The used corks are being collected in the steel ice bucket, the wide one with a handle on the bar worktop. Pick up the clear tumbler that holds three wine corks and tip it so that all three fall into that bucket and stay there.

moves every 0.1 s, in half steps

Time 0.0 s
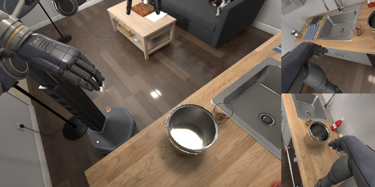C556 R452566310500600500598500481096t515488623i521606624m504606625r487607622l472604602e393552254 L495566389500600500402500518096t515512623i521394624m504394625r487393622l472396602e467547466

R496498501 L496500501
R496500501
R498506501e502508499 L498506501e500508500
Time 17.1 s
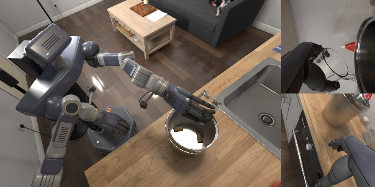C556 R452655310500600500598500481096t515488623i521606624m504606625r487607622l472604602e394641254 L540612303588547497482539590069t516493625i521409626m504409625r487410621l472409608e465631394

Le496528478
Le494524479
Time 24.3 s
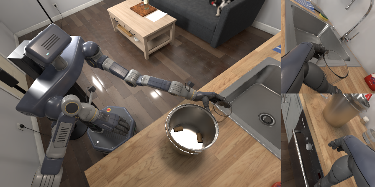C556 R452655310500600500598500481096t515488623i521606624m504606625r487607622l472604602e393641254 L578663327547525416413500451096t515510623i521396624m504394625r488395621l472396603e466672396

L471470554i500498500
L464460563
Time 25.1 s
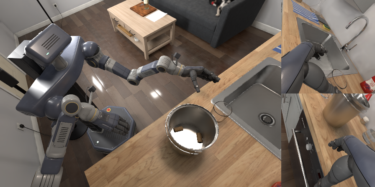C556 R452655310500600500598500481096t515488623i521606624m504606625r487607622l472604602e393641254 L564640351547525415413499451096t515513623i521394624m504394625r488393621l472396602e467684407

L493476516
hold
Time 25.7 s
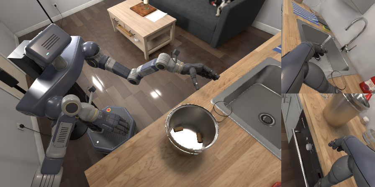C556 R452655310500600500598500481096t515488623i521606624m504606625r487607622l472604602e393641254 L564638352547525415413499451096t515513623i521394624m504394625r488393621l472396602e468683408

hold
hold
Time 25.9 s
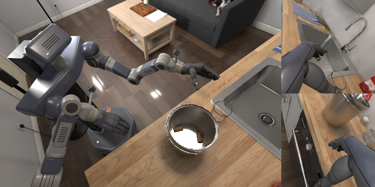C556 R452655310500600500598500481096t515488623i521606624m504606625r487607622l472604602e393641254 L564638352547525415413499451096t515513623i521394624m504394625r488393621l472396602e468683408

hold
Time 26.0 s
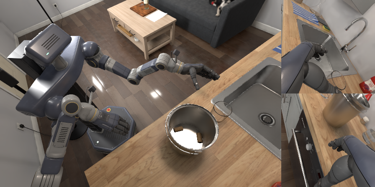C556 R452655310500600500598500481096t515488623i521606624m504606625r487607622l472604602e393641254 L564638352547525415413499451096t515513623i521394624m504394625r488393621l472396602e468683408

hold
hold
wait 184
done
